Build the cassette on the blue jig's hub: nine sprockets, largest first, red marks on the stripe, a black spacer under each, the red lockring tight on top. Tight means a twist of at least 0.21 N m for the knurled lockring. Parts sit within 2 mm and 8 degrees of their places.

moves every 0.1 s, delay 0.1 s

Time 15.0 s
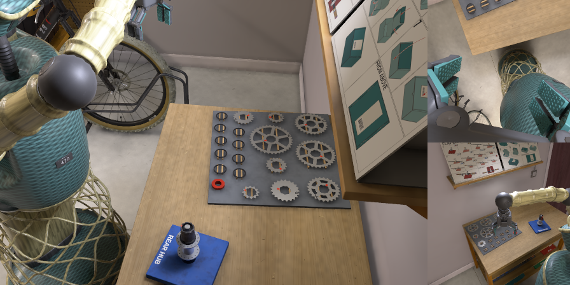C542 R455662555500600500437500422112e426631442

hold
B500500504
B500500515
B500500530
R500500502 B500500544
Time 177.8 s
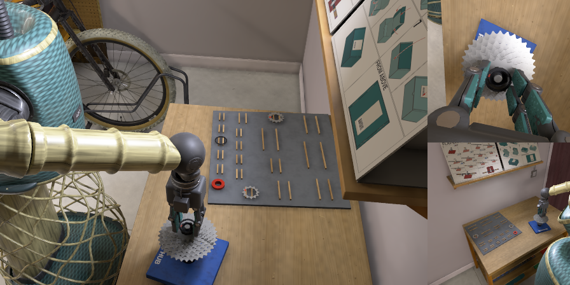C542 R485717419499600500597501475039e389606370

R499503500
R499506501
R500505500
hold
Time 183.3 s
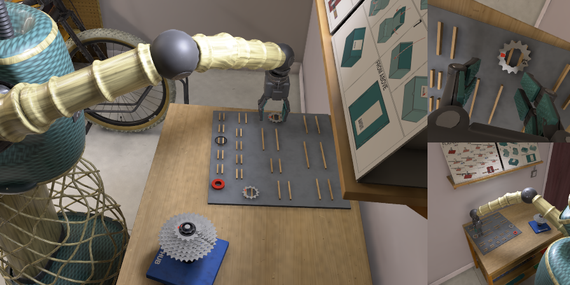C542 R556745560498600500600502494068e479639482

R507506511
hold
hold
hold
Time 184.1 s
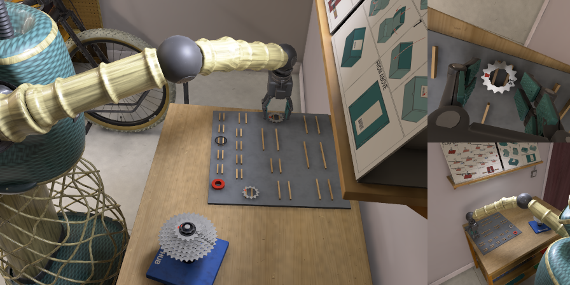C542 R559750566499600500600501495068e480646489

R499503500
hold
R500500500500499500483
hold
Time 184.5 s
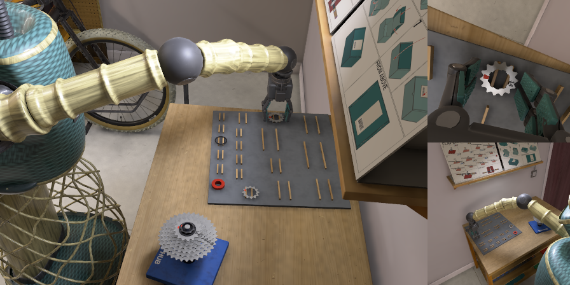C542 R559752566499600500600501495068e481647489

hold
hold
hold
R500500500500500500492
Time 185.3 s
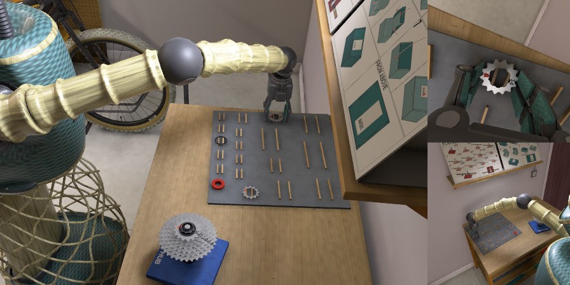C542 R559752566499600500600501496056e481647489

R488472477
R482473465500502500500
R479478457
R478484454500502501500
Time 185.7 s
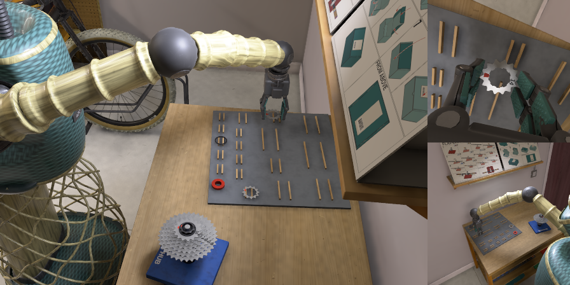C542 R554741555500600500600500494056e478635479

R477487453500503501500
R477488453500503501500
R476488453500503501500
R476488452500503501500e480474462
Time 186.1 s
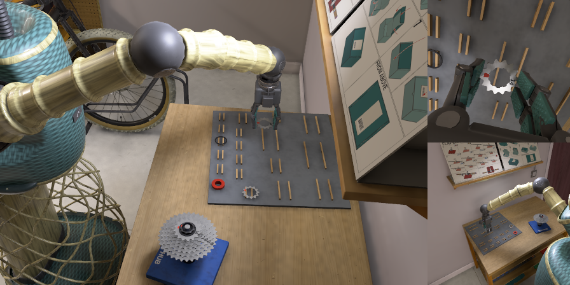C542 R543735535500600501599500490056e471621460

R477487452500503501500
R477487452499503501500
R477488453499503501500
R477488453
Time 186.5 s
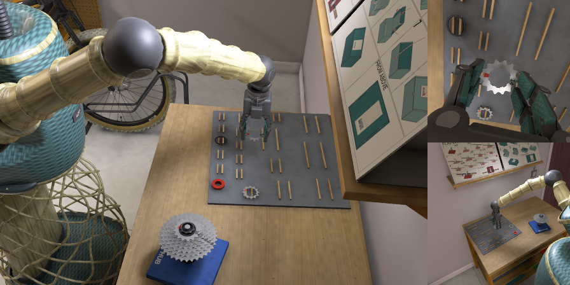C542 R533730514500600501599501485056e462611443

R477488453500503501500
R477488453500503501500
R476488452499503501500
R476488453499503500500
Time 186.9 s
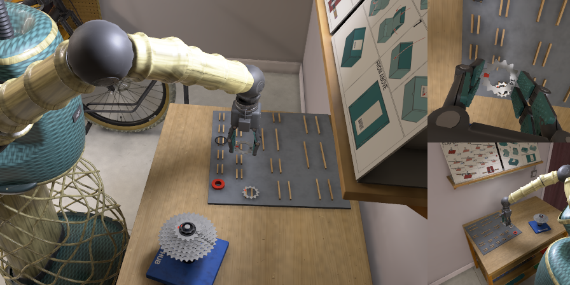C542 R523724494499600501598501481056e450603426

R477487453499503500500
R477487453499503501500
R477488452500503501500
R477489452500503501500
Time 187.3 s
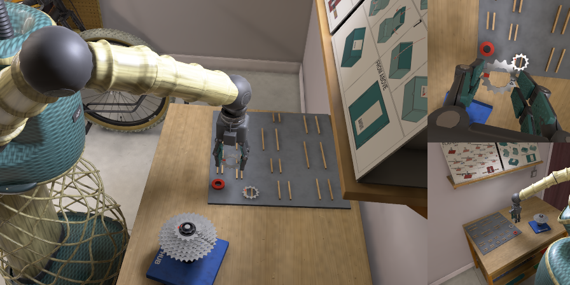C542 R512719474499600501597501477056e435598410

R477490452499503501500
R476491452499503501500
R476491453499503500500e461502465
R476493452499503500500
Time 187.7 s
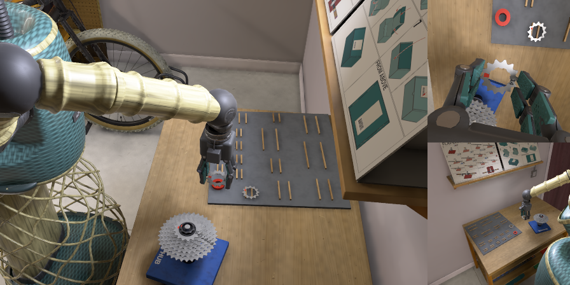C542 R502715453499600501596501473056e419597395

R476496451499503501500
R477499451499502501500
R477502452499502501500
R478504454499502501500
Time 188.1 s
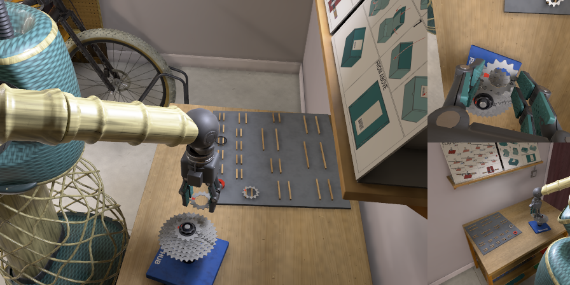C542 R491713432499600501595501469056e401600380

R482506463499502501500
R487507475
R494506487499501500500
R499505496
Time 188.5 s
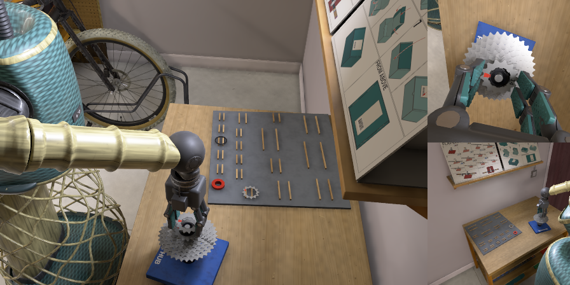C542 R484716418499600501594501467056e389605371

R500503500
hold
hold
hold
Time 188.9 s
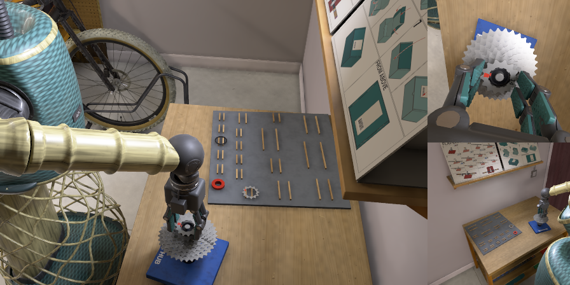C542 R484717418499600500594501466056e388605371

hold
hold
R501499501
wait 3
R499502501
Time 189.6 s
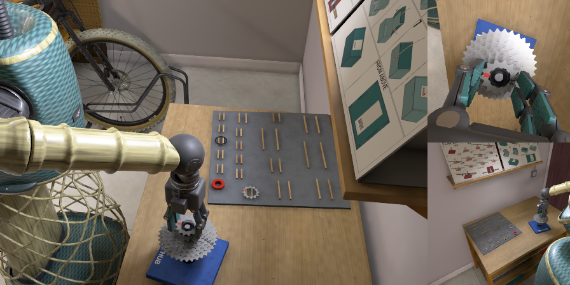C542 R485717418499600500594501466056e389605371

R499505501
R500504500
hold
R500500501
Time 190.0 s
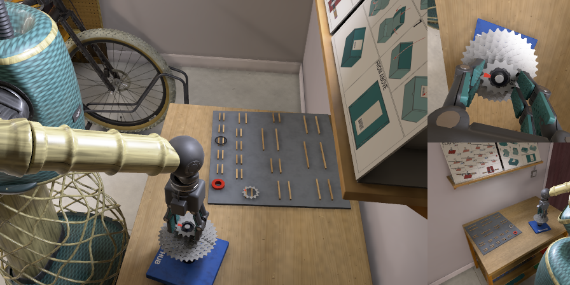C542 R484719418499600500594501466056e389605371

R500500502
R500501501
hold
hold
hold
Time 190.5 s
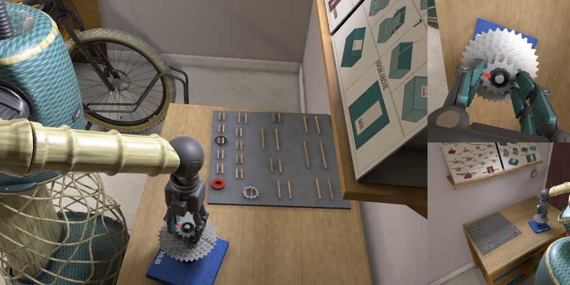C542 R484719418499600500594501466056e389605371

R500501501
R500502501
hold
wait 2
R500500501500500500510
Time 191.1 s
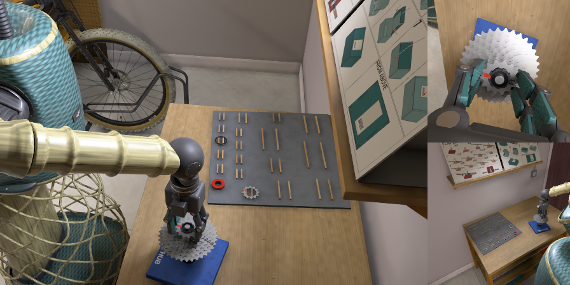C542 R484720418499600500594501466056e390605371

R500500501500500500509
hold
hold
hold
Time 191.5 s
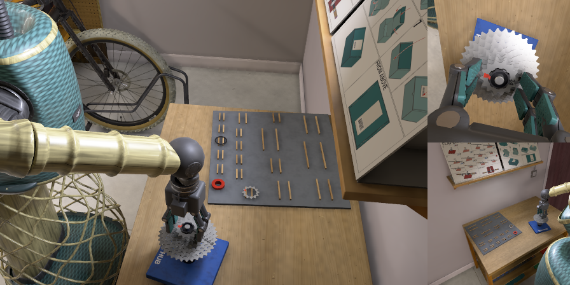C542 R484720418499600500594501466065e390605371

hold
R500489502e495500499
R501479507
R504479522500499500500
R508487538500498500484
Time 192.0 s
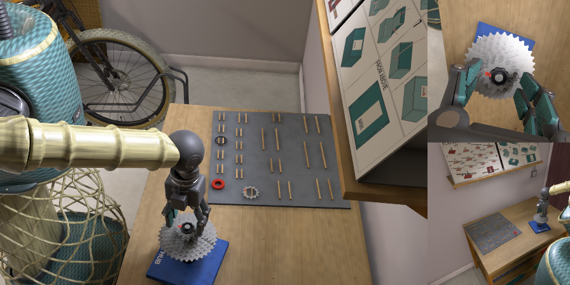C542 R485714420499600500594501467065e388605371

R511497550500497500500
R511503554500496500500
R510508554501496500500
R511511554501496500500
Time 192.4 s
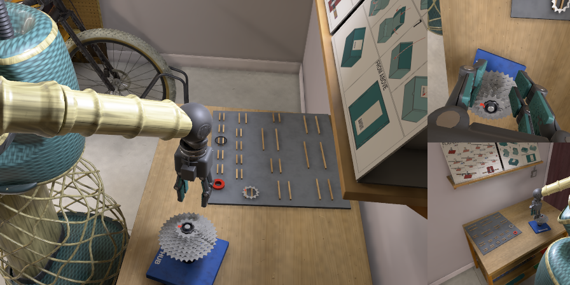C542 R489713441499600500596501471049e400597382

R511514553501496500500e540496530
R511516553501496500500e539498531
R510517553501496499500e539500534
R510517552500496499500e538501535
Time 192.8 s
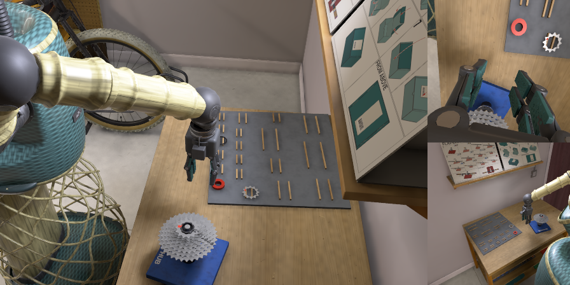C542 R494718461498600500597502476049e418595396

R510518553501496499500e538503537
R511519552501496500500
R511520552501496500500
R511520551501496499500
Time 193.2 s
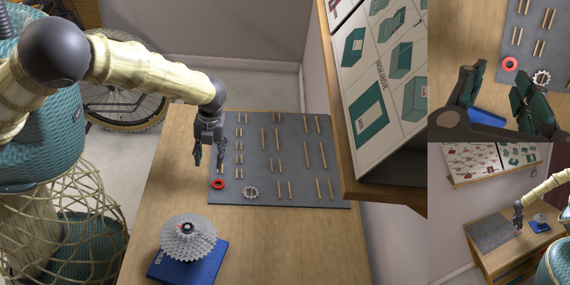C542 R499727487498600499598502483049e434595413

R510519552501496499500
R510519552501496500500
R510520551501496500500
R511521550501496499500
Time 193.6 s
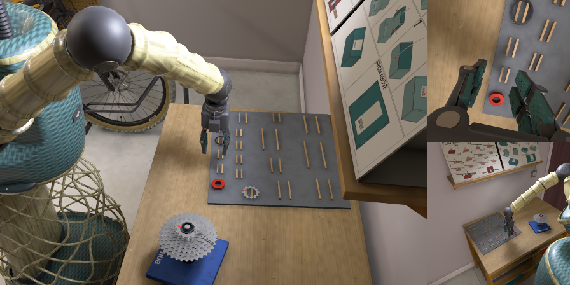C542 R503736509498600500599502489049e449600432

R510522549500496499500
R509522548500496499500
R508519539501497499500
R506514526
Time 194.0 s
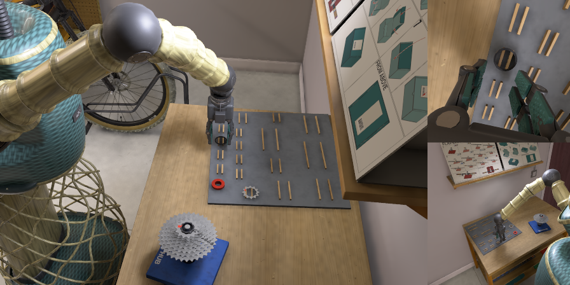C542 R507745530499600499600501494049e461607451

R503507512501499500500
hold
R501500500
hold
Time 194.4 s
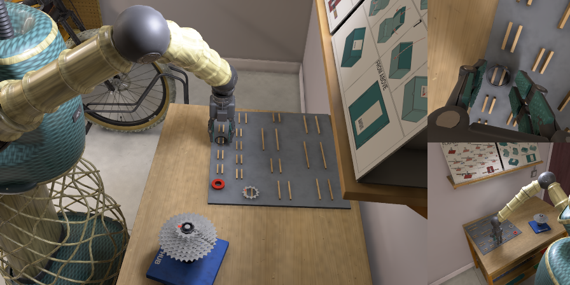C542 R508748535499600500600501496049e464611456

hold
hold
hold
R500500499
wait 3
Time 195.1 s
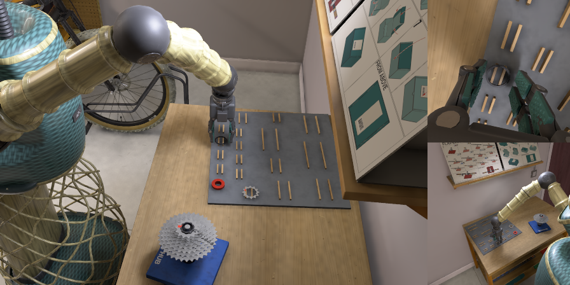C542 R509748534499600501600501496049e464611456

R499503500
R499506500
R499508500
R499507500
hold
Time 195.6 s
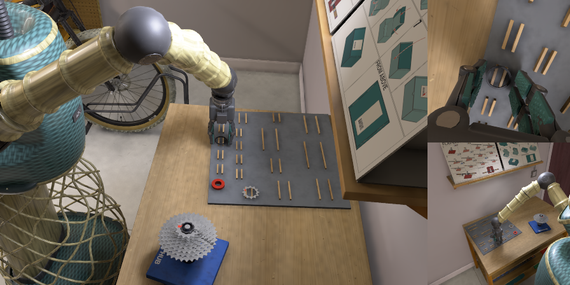C542 R508750534499600500600501496049e465612457

hold
R500500500500500499483
hold
hold
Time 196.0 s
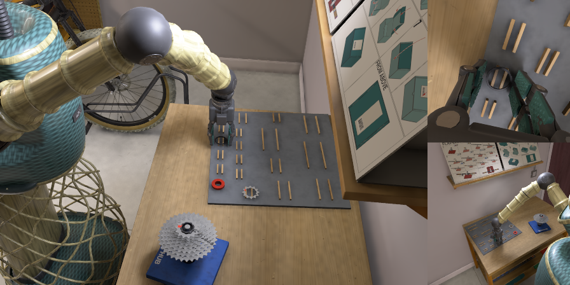C542 R508751534499600501600501496048e465612457

hold
hold
hold
R499488496500500500490
R498476490
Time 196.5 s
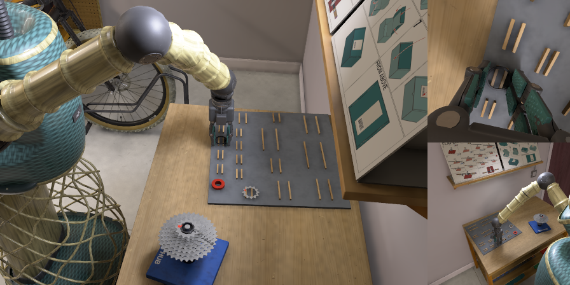C542 R508751534500600501600500496038e465612457

R495469476
R492470464
R491474455
R491479451
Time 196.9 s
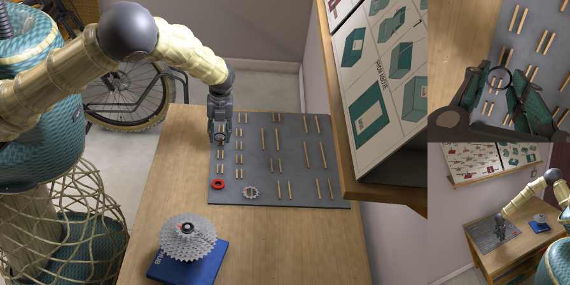C542 R506740525500600501600500496038e457604446

R491481451
R490481450
R489482450499500501500e472494455
R490482450
